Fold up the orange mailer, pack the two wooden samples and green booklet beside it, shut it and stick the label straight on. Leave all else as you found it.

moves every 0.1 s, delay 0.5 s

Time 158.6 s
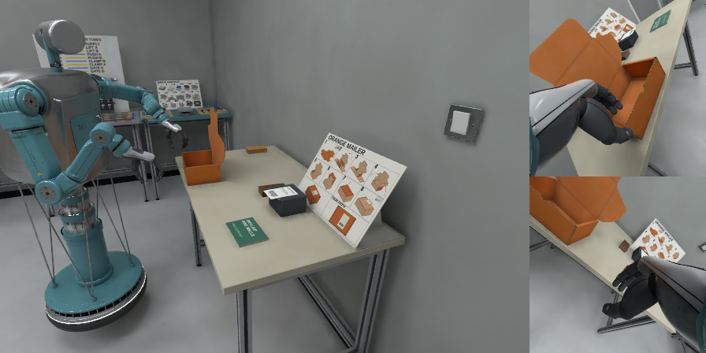C523 R388612500508600503596491527038t515520625i521573625m504573625e310615486 L391612603509600498405509529042t515481624i521425625m504425625e332562678

B500536456
B501544445
B502550437
B503555431
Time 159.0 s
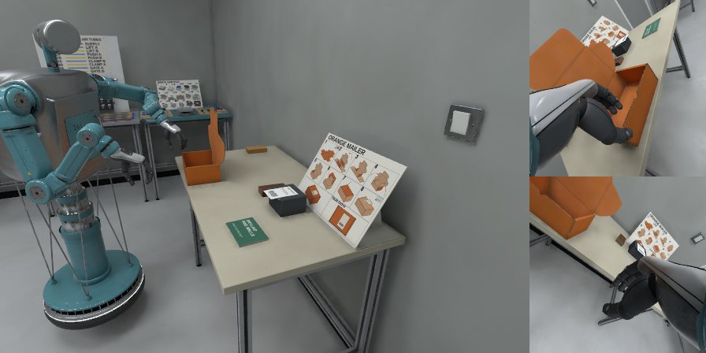C523 R385612498508600503597492524038t515520625i521573625m504573625e307615488 L392612601508600497406509532042t515481624i521425625m504425625e336562678

B503558428
B503559426
B503558427
B504556430
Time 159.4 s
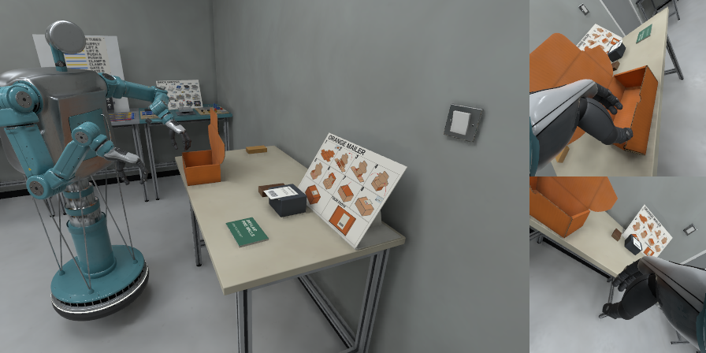C523 R378612500508600501599492510038t515520625i521573625m504573625e298615502 L399612601508600496411509545042t515481624i521425625m504425625e358562686

B503551437
B502544445
B501536455
B501527466
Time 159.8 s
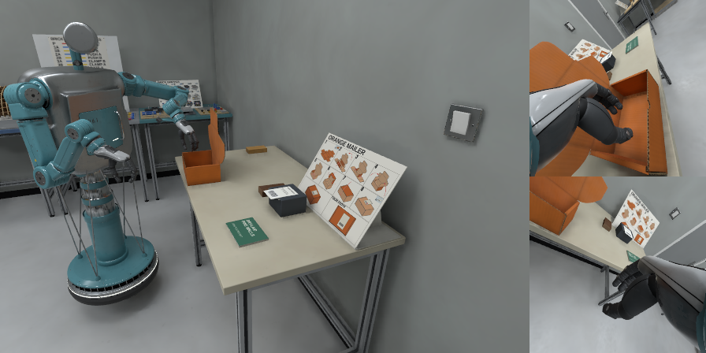C523 R366612506508600499598492485038t515520625i521573625m504573625e289615525 L411612598507600494425509566042t515481624i521425625m504425625e389562690

B500516479
B500506491
hold
hold
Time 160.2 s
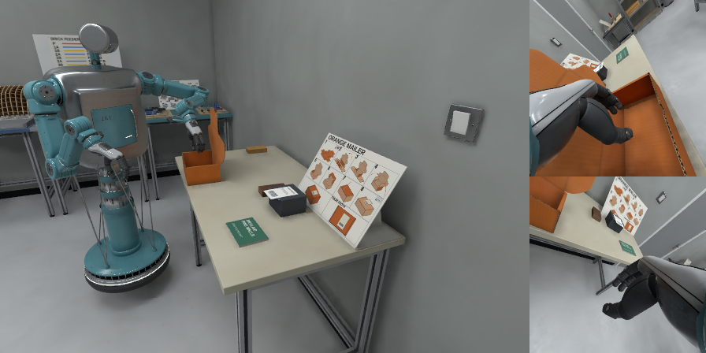C523 R360612511508600498595492469038t515520625i521573625m504573625e287615543 L419612594506600493437509577042t515481624i521425625m504425625e413562689

hold
hold
hold
hold
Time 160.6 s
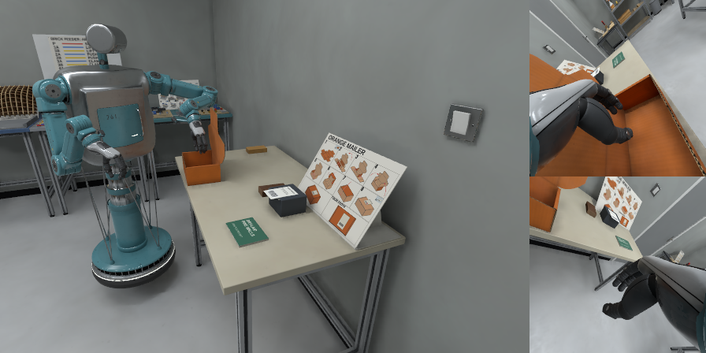C523 R357612512508600497593492464038t515520625i521573625m504573625e286615547 L421612593505600493441509580042t515481624i521425625m504425625e419562688

L500500506499504501500t500506500i500495500m500495500
L500500514498508502500t500511500i500489500m500489500
L499501525497513503500t500516500i500485500m500485500
L497503535496516504500t500515500i500485500m500485500
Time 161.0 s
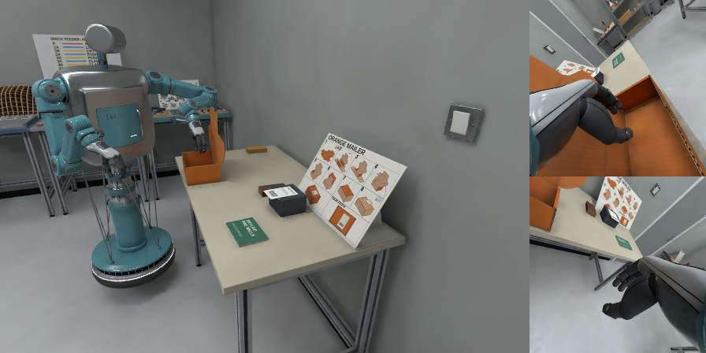C523 R357612512508600497593492464038t515520625i521573625m504573625e286615547 L421612592505600493441509580042t515481624i521425625m504425625e418562688

L495505544496518503500
L492505550496517502500
L490507553496515501500
L490508553497512499500
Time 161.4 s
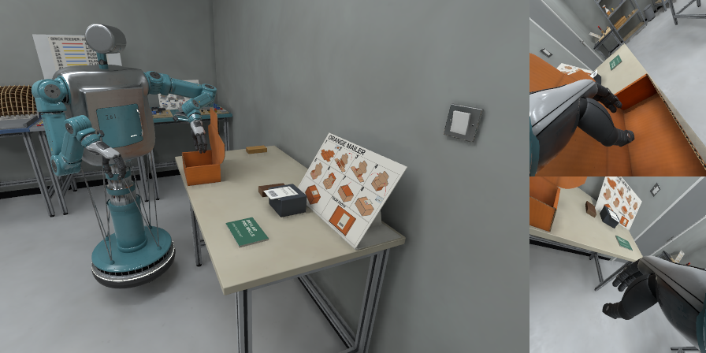C523 R357612512508600497593492464038t515520625i521573625m504573625e286615547 L420613600501599489453510588067t515494624i521412626m504412626e415557696

L491508546499508498500
L492508538500505498500
L493508533500504498500e481484511
L497508537501503496500e474494514
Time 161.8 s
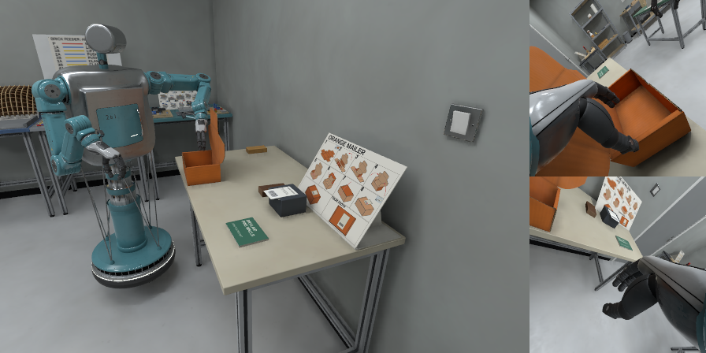C523 R357612512508600497593492464038t515520625i521573625m504573625e286615547 L416615620496599484474514595081t515501624i521405625m504405626e403543714

L500508541502503495500
L503508544502503495500
L512509545502502495500
L523509544503500494500
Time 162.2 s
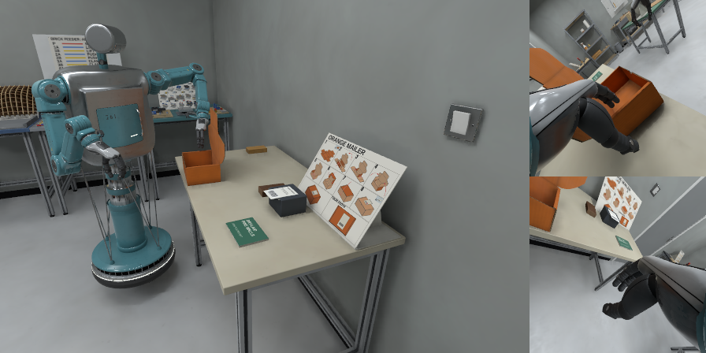C523 R357612512508600497593492464038t515520625i521573625m504573625e286615547 L413618636498599484481516597081t515501624i521405625m504405626e393532720

L535508539504498494500
L543506533505497494500
L548504525505495494500
L551503521506494494500
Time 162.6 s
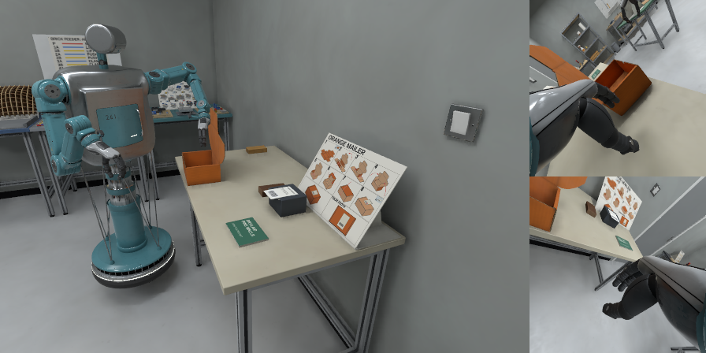C523 R357612512508600497593492464038t515520625i521573625m504573625e287615547 L417622655505599486485515598081t515501624i521405625m504405626e378534728

L552502518506494495500
L552501517505495495500
L552500517504495494500
L552500517505495494500
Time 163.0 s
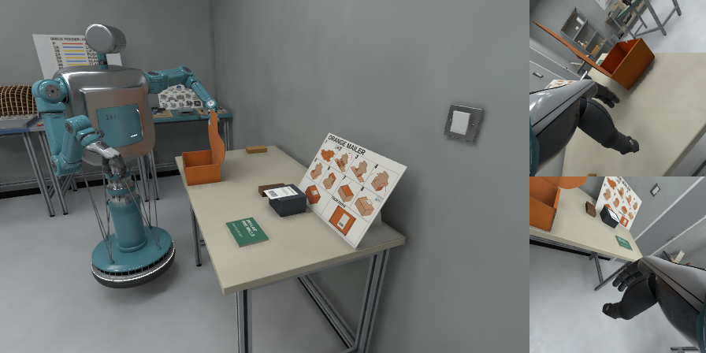C523 R357612512508600497593492464038t515520625i521573625m504573625e287615547 L435624668514599493481510598081t515501624i521405625m504405626e377538728

L553500517505495495500
L553500517505495495500
L552500518504495495500
L546503516504496496500
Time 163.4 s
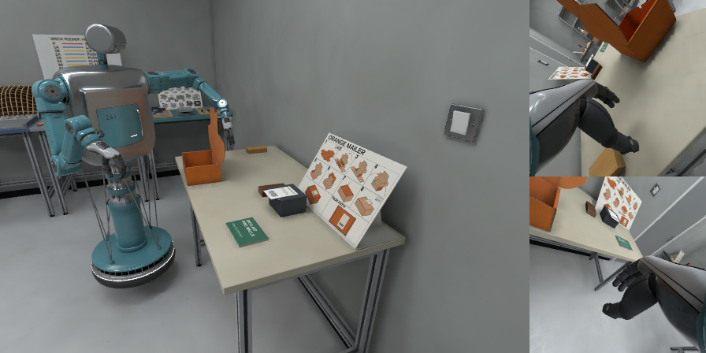C523 R357612512508600497593492464038t515520625i521573625m504573625e287615547 L458624676522598501474505596081t515501624i521405625m504405626e387541724

L530513510503497497500
L513519505
L503513503
L501504501
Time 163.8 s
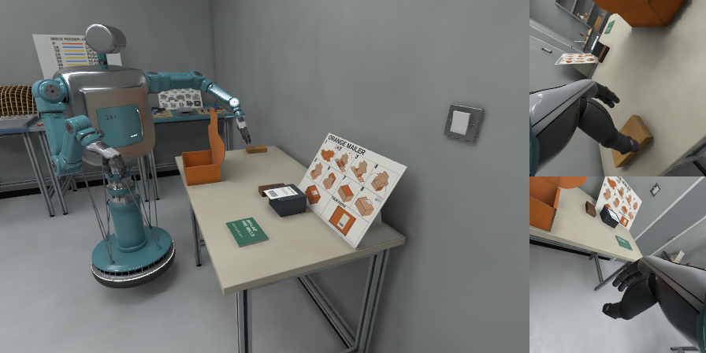C523 R357612512508600497593492464038t515520625i521573625m504573625e287615547 L477624682527596507468502595081t515501624i521405625m504405626e399544717

hold
hold
hold
hold
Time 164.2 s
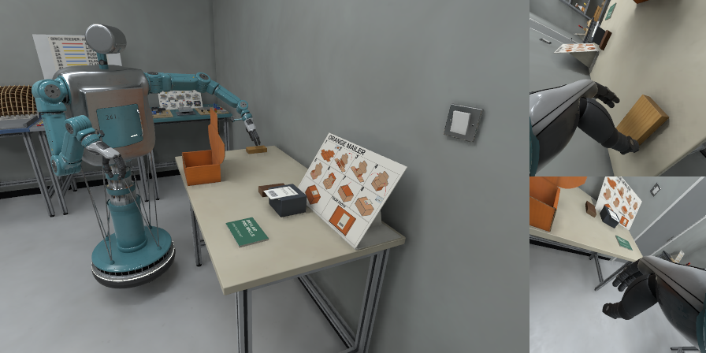C523 R357612512508600497593492464038t515520625i521573625m504573625e287615547 L485629685529595510466500594081t515501624i521405625m504405626e406546710

L500510500t500495500i500504500m500504500
L500520500t500490500i500509500m500509500
L500522500t500487500i500512500m500512500
L500518500t500488500i500512500m500512500
L499516500t500497500i500502500m500501500
L499511500t501493500i500503500m500501499
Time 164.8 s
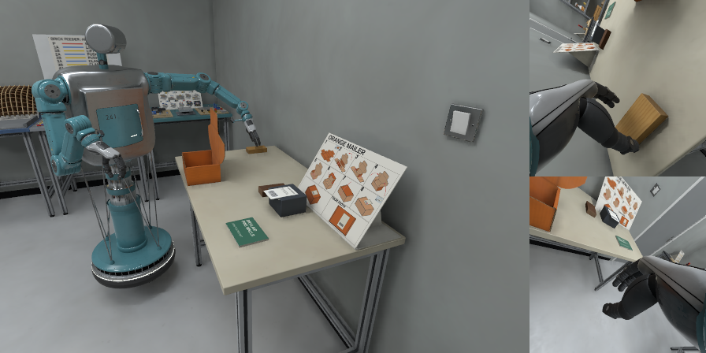C523 R357612512508600497593492464038t515520625i521573625m504573625e287615547 L485631685529595510466500594080t515500624i521406625m504406626e407547710

Lt501492500i500504500
L500501500t501491499i500507499m500504499
Lt501490499i500508499m500505499
Lt501488499m500505500
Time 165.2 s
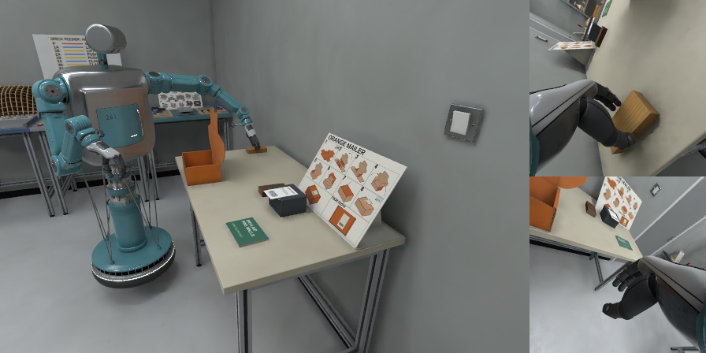C523 R357612512508600497593492464038t515520625i521573625m504573625e287615547 L485638685529595510466500594057t515489624i521417625m504417626e409551707

Lt501487499i499509500m500506500
Lt501486499
Lt501484498i500510499
hold
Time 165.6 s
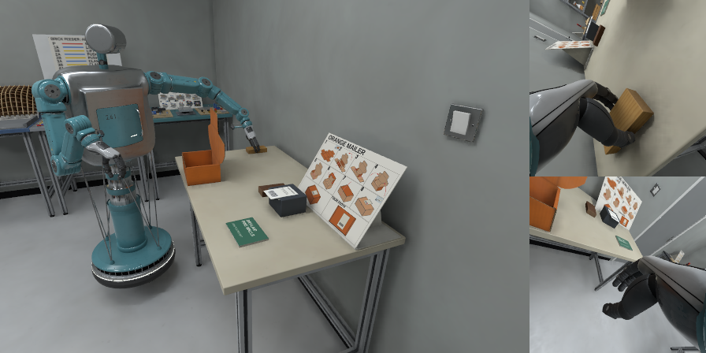C523 R357612512508600497593492464038t515520625i521573625m504573625e287615547 L485640685529595510466500594056t515488624i521418625m504417625e409552707

Lt501482498i500511499m500506499
hold
Lt501480498i499513499m500507499
Lt502479497
L500498500t502478497i500514499m500508499
L500492500t502477496i500515498
L501483500
L501473500t502475495i499516497m501509498
L500469500
L499474500t502473495i499518498m500510498
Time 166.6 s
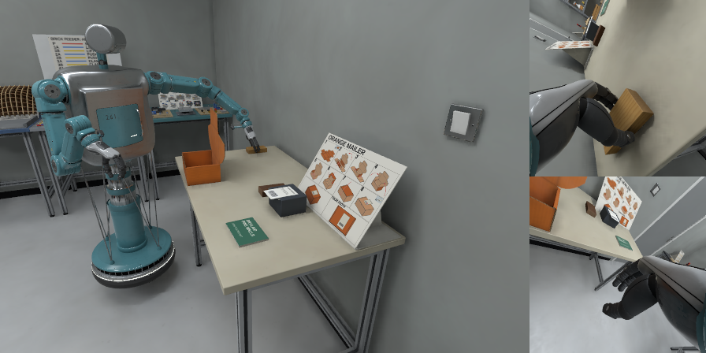C523 R357612512508600497593492464038t515520625i521573625m504573625e287615547 L485640685529595511466500594055t515487624i521418625m504418625e408552707

L500483500
Lt502471494i500519497
L500498500
Lt502470494i500520497m501510498
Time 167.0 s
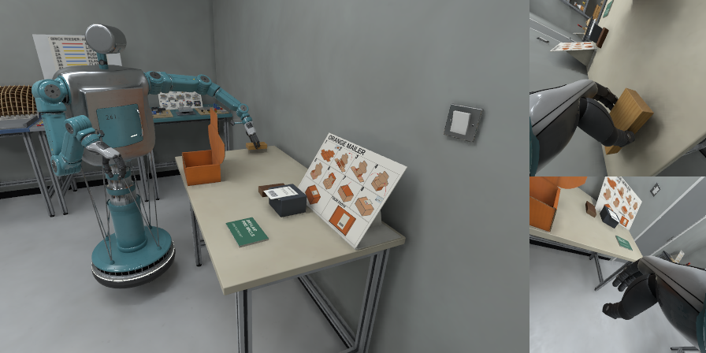C523 R357612512508600497593492464038t515520625i521573625m504573625e287615547 L485629686529595511466500594055t515487624i521418625m504418625e406547710

hold
Lt501471494i499518497 B500499500
Lt501472494 B497494501
Li499517497m500509498 B490483501
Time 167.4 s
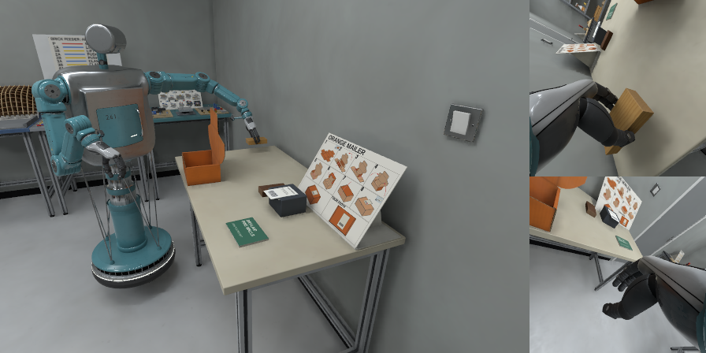C523 R357612512508600497593492464038t515520625i521573625m504573625e287615547 L485626685529595511466500594054t515487624i521419625m504418625e404546712

Lt502473495 B482470502
B475460502
B472454503
B472454503
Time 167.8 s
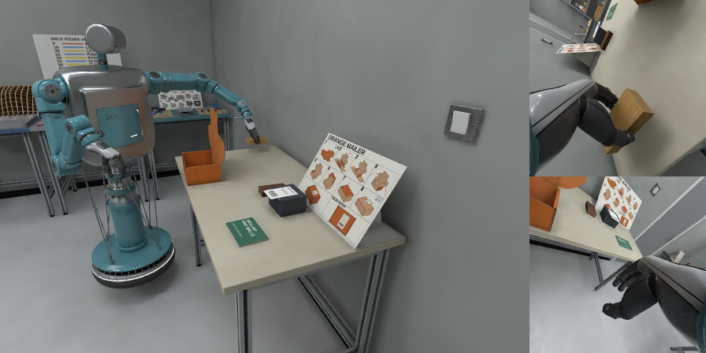C523 R356612511508600497593492464038t515520625i521573625m504573625e286615546 L484627685529595511466500594054t514487624i521419625m505418625e403545712

Lt502474495i499516498 B475459502
B481468501
B489481501
B496494501
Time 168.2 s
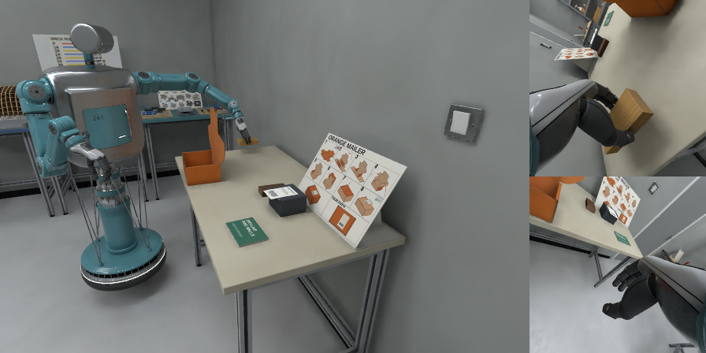C523 R339612505508600497593492465038t515520625i521573625m504573625e269615540 L466626680529595511465500594054t514487624i521419625m505418625e385546706

hold
hold
hold
hold
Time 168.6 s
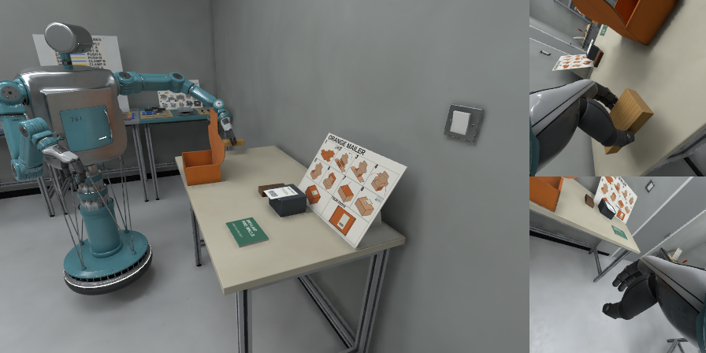C523 R323612499508600498593491465038t515520625i521573625m504573625e253615534 L449625674529595511465500594054t514487624i521418625m504418625e369545700

hold
hold
hold
L490499495
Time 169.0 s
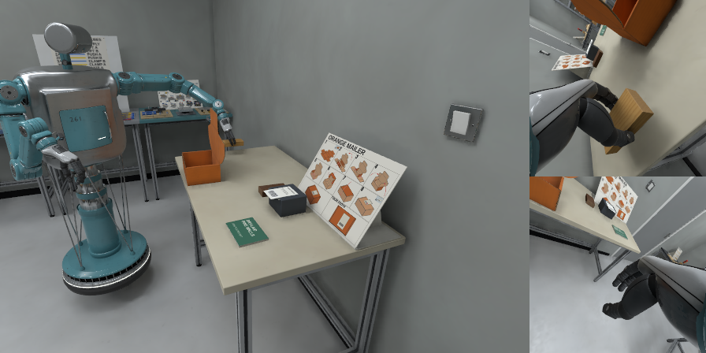C523 R325612500508600498593492465038t515520625i521573625m504573625e253615534 L450626675529595511465500594054t514487624i521418625m504418625e369545700

L479499490500501500500
L466497484500502501500
L457496479499502501500
L453494475499503501500
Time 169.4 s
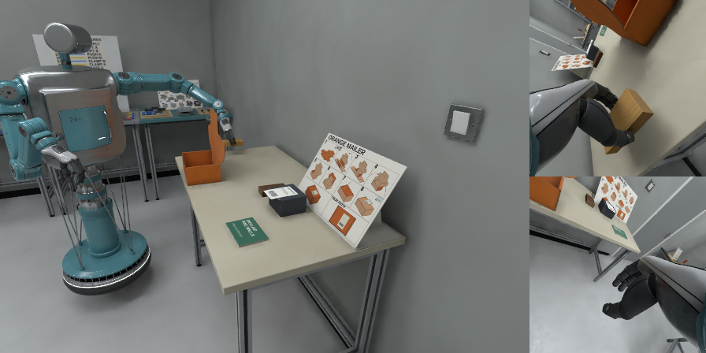C523 R324612500508600497593492465038t515520625i521573625m504573625e253615534 L450626675529595511465500594054t514487624i521418625m504418625e369545700

L453493473499503502500
L455491471499503502500t503474496
L457490470499502503500
L462488468499502503500
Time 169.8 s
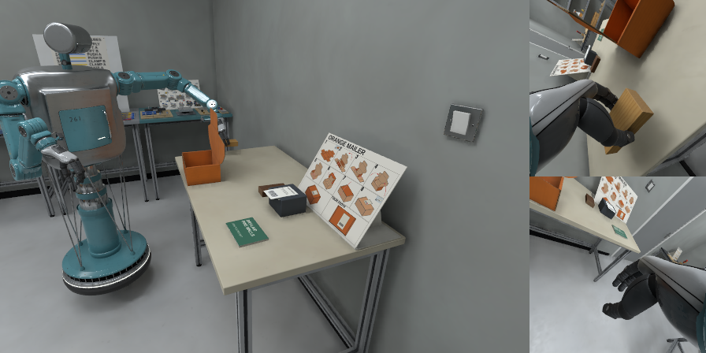C523 R324612500508600497593492465038t515520625i521573625m504573625e253615534 L435625667528595510467500594054t514487624i521418625m504418625e362540706

L467488468499502502500
L476489472t502472495i499518498e511471484
L483493475498502502500e508487490
L488494476498501502500t502471494i500519497m500510498e499508503
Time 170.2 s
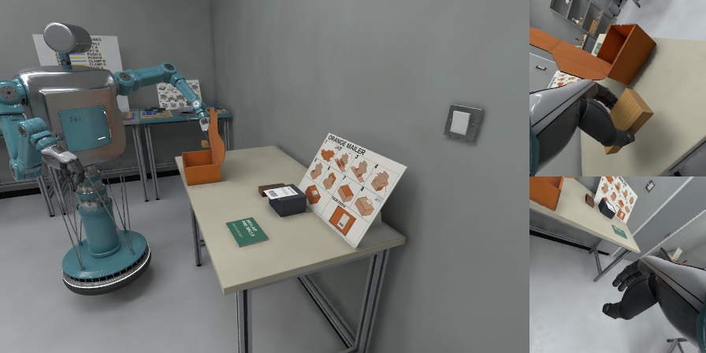C523 R324612500508600497593492465038t515520625i521573625m504573625e253615534 L416621655526596508470500595055t515487625i521418625m504418625e356530709

L490496479499501502500
L492496481
L493495477i499518497
L496492463
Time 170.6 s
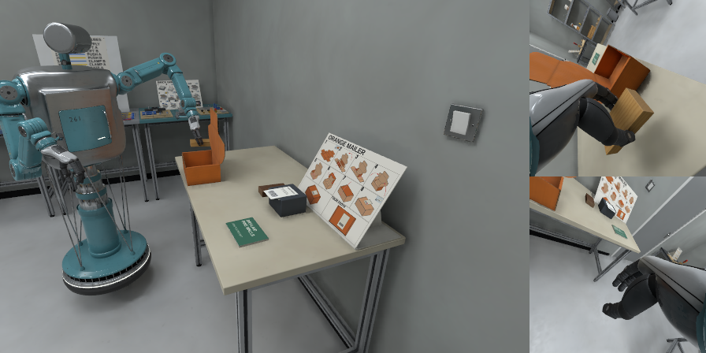C523 R324612500508600497593492465038t515520625i521573625m504573625e253615534 L407617644524597506473501596054t516487625i521418625m504418625e359519704

L500490452
L506490447500499499500
L511492447
L516494448500499498500t501472494m500509498
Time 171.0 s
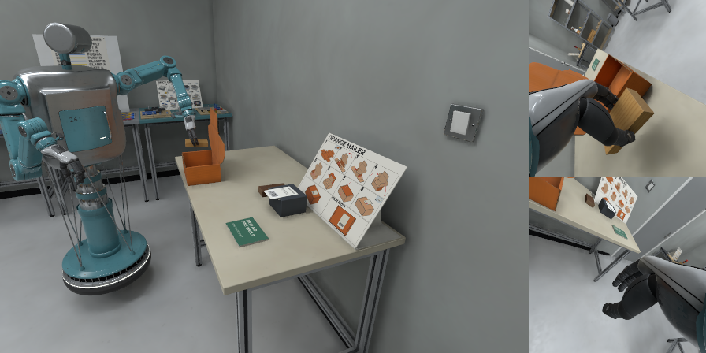C523 R324612500508600497593492465038t515520625i521573625m504573625e253615534 L404615637523597506473500596054t516487625i522419625m504418625e358525706

L519496449500499498500
L522497450501498497500
L524499451501498497500e524535453
L526501453501498497500
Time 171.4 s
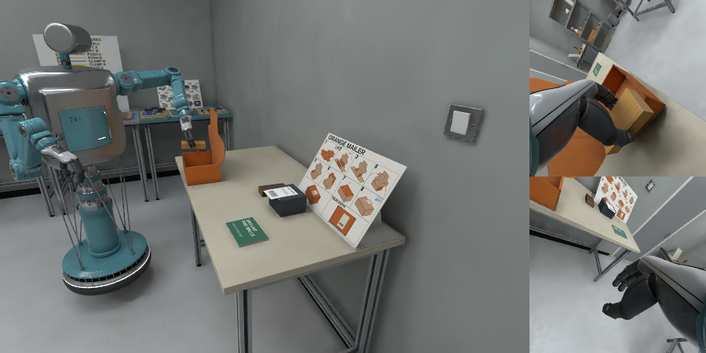C523 R324612500508600497593492465038t515520625i521573625m504573625e253615534 L407611613524597507472500596054t516487625i521418625m504418625e368542701

L525505460501498497500
L518511473t502473495i500517498m500509499
L510512486500499498500
L504508495
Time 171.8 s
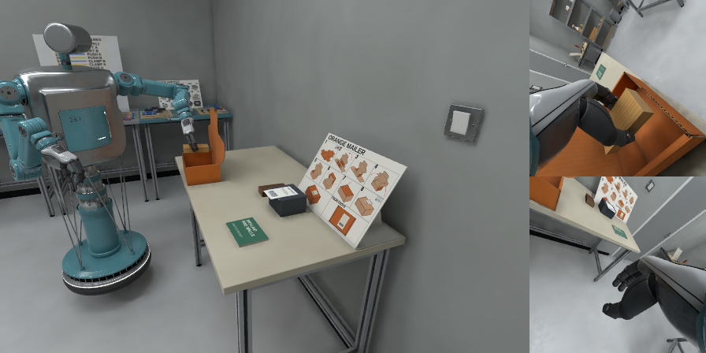C523 R325612500508600497593492465038t515520625i521573625m504573625e253615534 L417611592527596509469500595054t515487624i521418625m504418625e379561684

Lt501474495
hold
hold
Lt502475495
